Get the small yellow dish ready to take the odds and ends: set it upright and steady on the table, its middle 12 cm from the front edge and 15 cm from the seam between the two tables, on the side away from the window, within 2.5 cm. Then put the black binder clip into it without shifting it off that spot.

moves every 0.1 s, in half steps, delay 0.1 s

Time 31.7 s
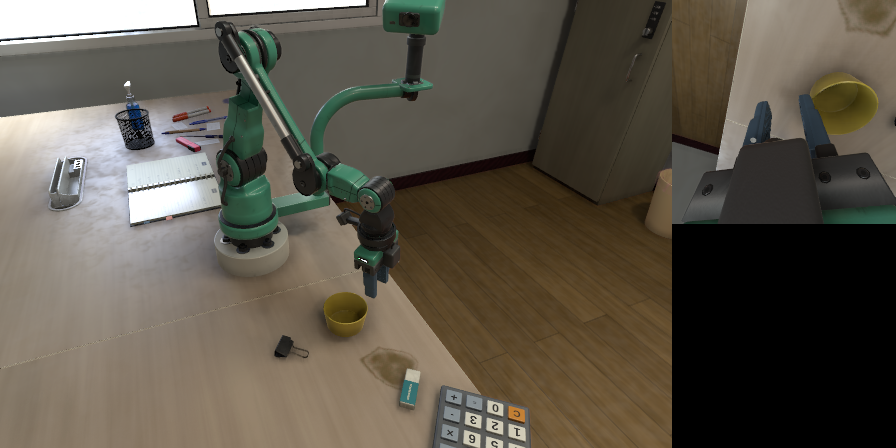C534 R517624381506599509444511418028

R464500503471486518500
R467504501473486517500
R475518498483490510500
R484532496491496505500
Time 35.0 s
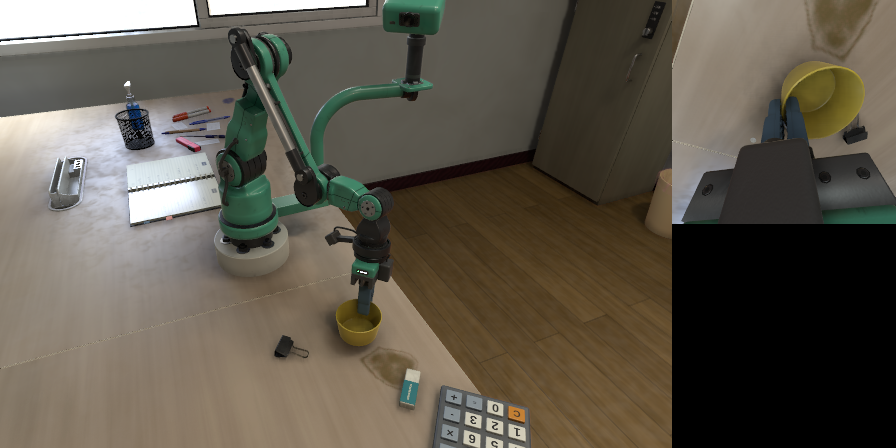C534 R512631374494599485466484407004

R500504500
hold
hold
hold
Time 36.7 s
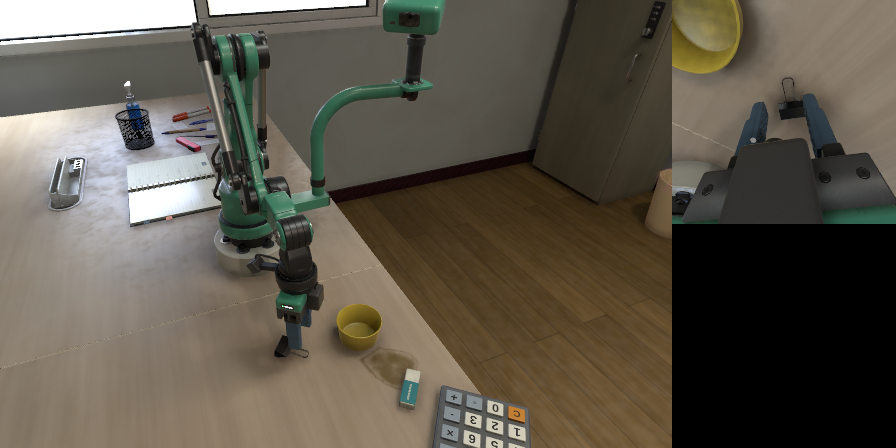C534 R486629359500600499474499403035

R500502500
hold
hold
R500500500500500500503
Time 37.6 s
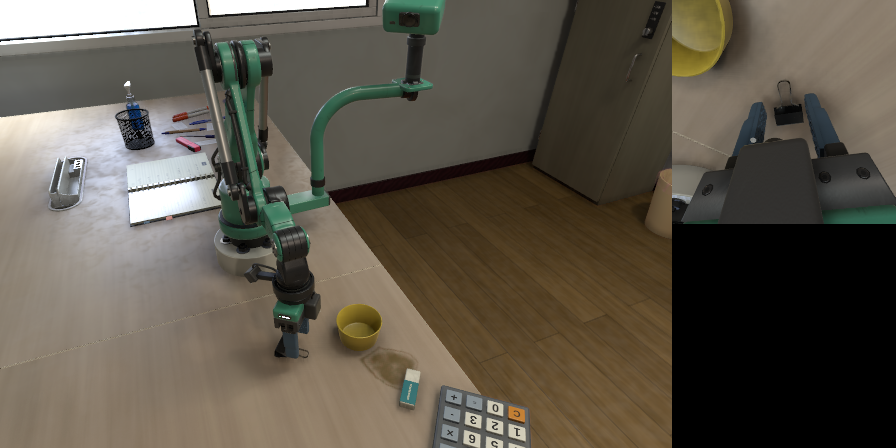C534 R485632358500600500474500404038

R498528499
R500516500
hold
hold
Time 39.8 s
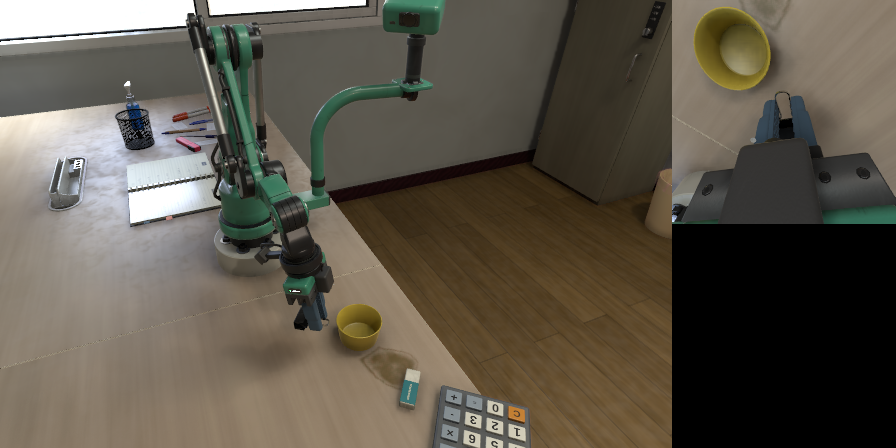C534 R496621361520598494472500404013

R571502521494500478500
R550502514495500485500
R526502506499500491500
R509500504
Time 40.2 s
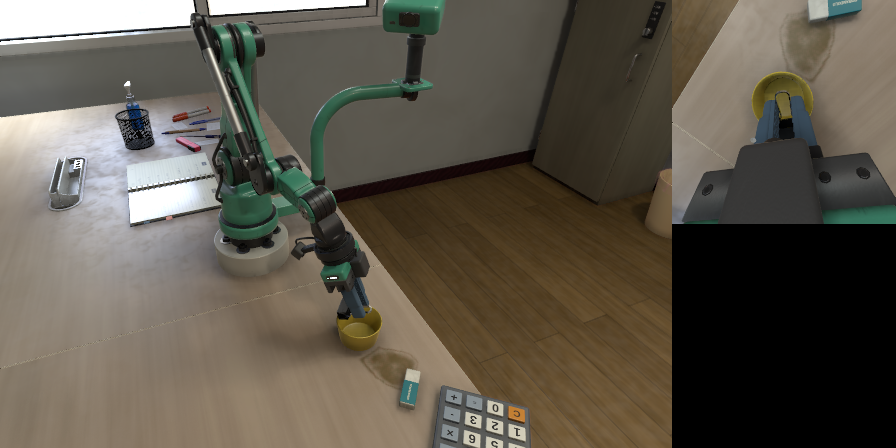C534 R511620365535593489472500404013

hold
hold
R498518499
R498534499
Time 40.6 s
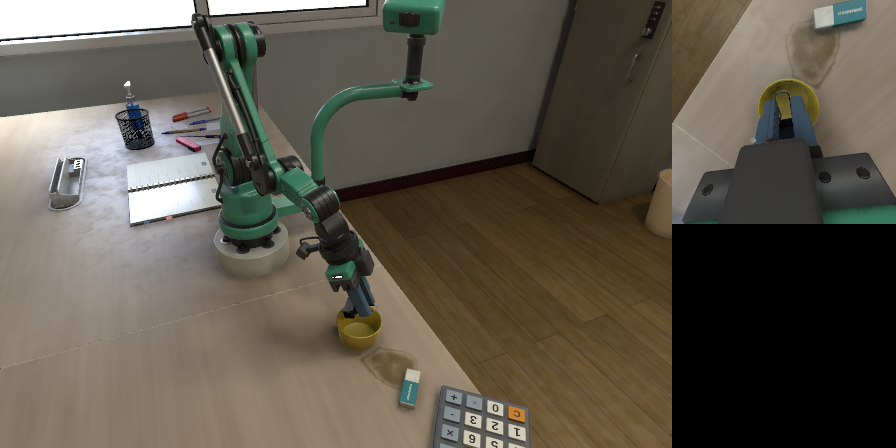C534 R512620365536593490472501404013

R500544500
R499544502
R499538502
R500530500
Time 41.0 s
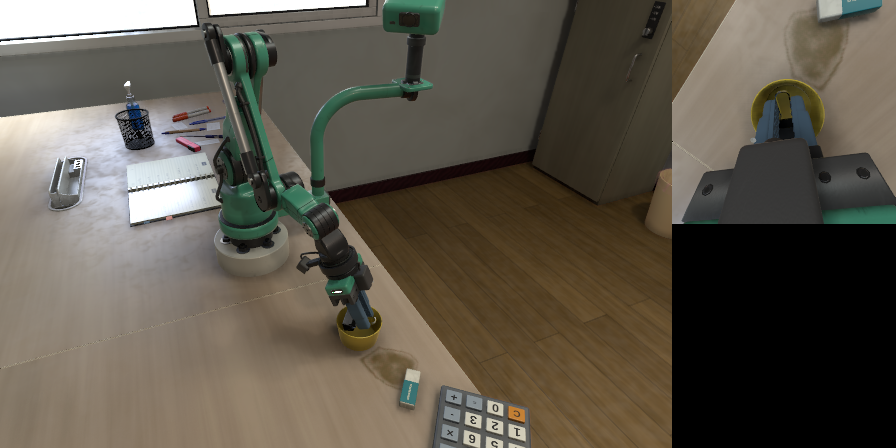C534 R512629365536593490472500404013

R500518500
hold
hold
hold
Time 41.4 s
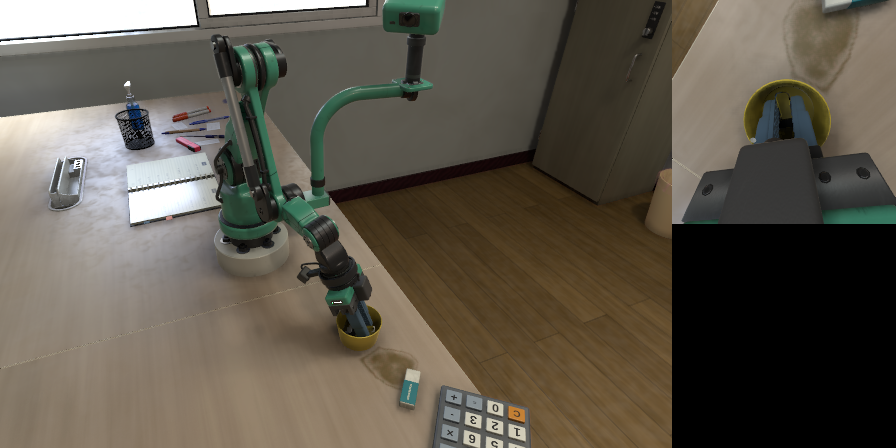C534 R512633366536593490472500404013

R500500500500500500510
R500500500500500500507
hold
hold
R498490499
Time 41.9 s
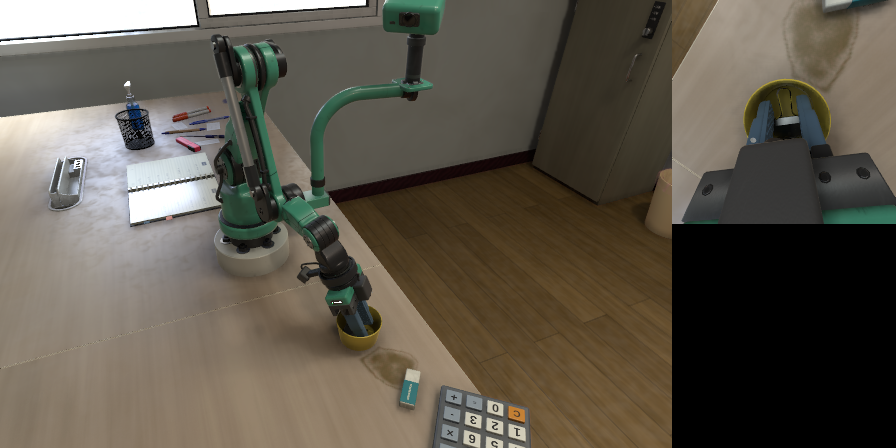C534 R512633366536593490472500404023

R496472500
R493450501500500504512
R490432502501500509500
R490422502504500517540
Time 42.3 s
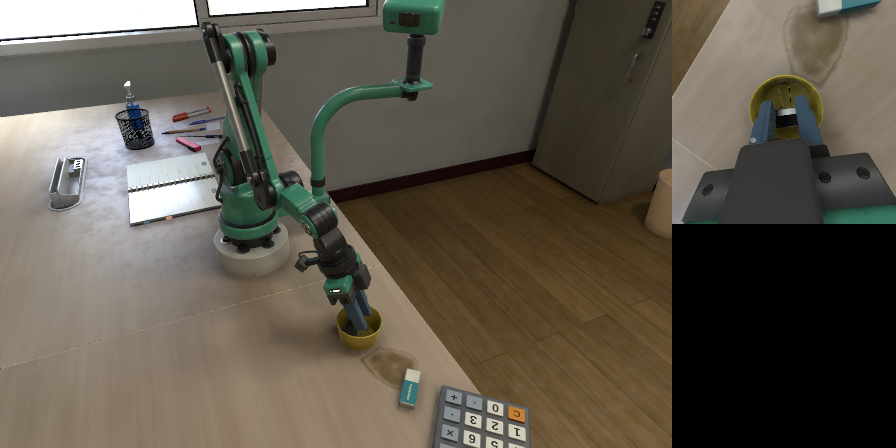C534 R511627366535593490472500404020

R490418502509500525540
R492426503510500528540
R495444502507500525531
R497464501504500517500
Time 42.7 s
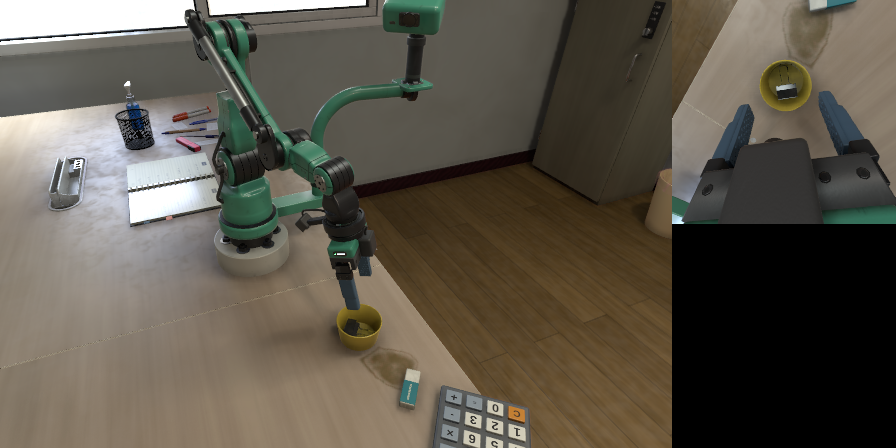C534 R509610366518598495472500404074

hold
hold
R500500500
hold
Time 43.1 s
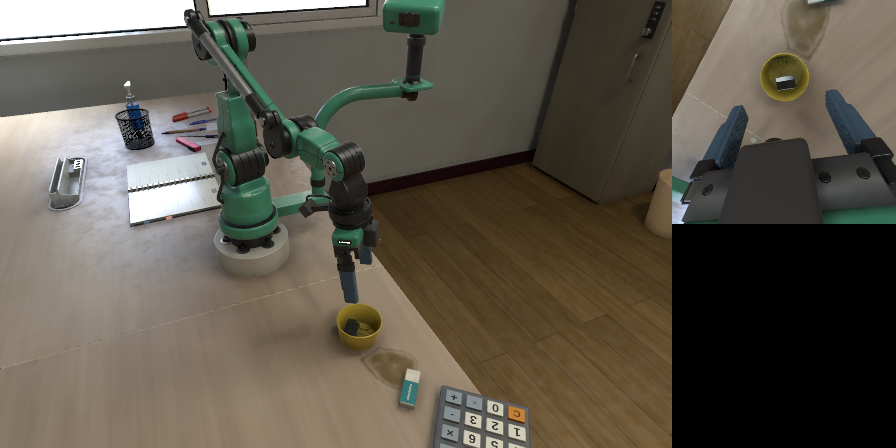C534 R509607366513599496472500404076

hold
hold
hold
hold
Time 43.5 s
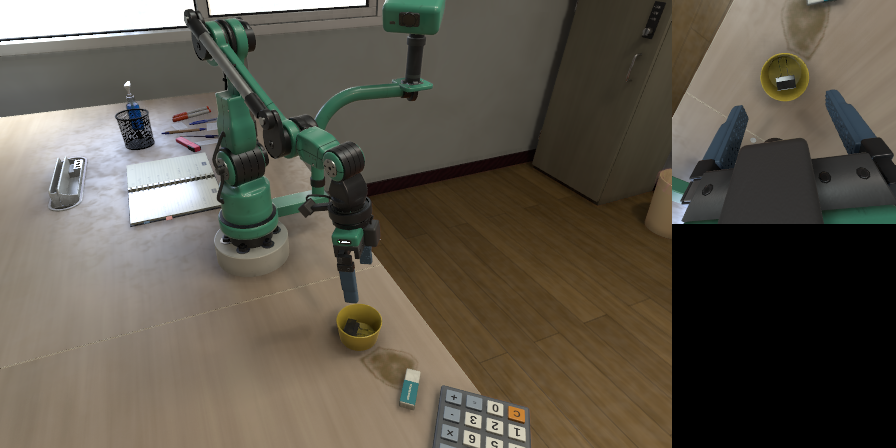C534 R509607366513599496472500404076

hold
hold
hold
hold
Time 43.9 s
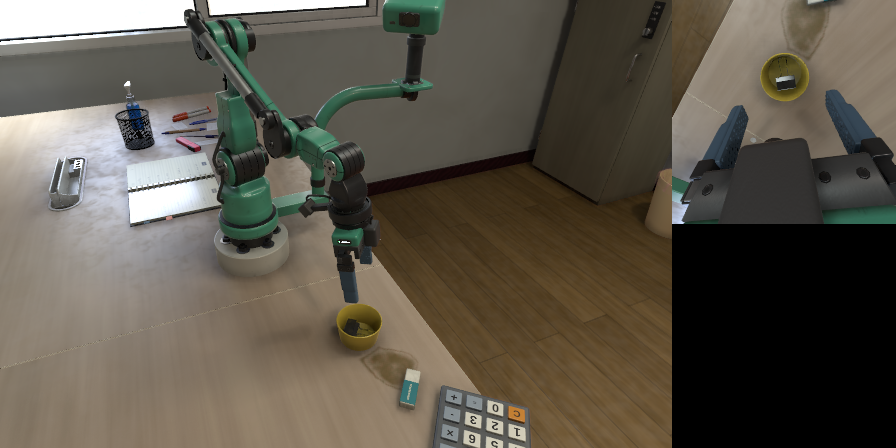C534 R509607366513599496472500404076

done
